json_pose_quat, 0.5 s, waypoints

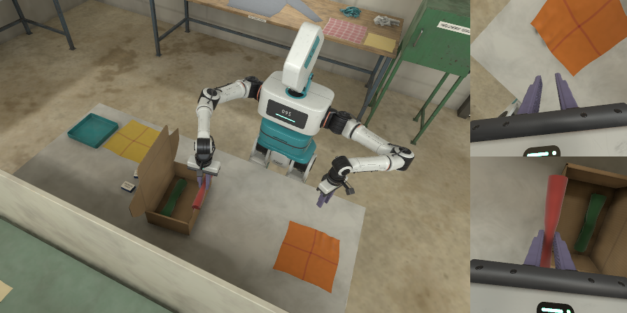R 604 -167 192, 0 0 -100, 26 -97 0, 21. L 388 323 177, 0 0 -100, 91 -42 0, 30. Base. Camera 1275 281 1327, -59 -28 -75, -49 87 7
{"right": {"position": [0.604, -0.167, 0.192], "rotation": [0.001, -0.991, -0.131, 0.002], "gripper": 0.021}, "left": {"position": [0.388, 0.323, 0.177], "rotation": [0.000, 0.844, 0.537, 0.003], "gripper": 0.030}, "base": [0.000, 0.000, 0.000]}

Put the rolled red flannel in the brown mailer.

{"right": {"position": [0.620, -0.216, 0.158], "rotation": [0.002, -0.993, -0.116, 0.000], "gripper": 0.013}}
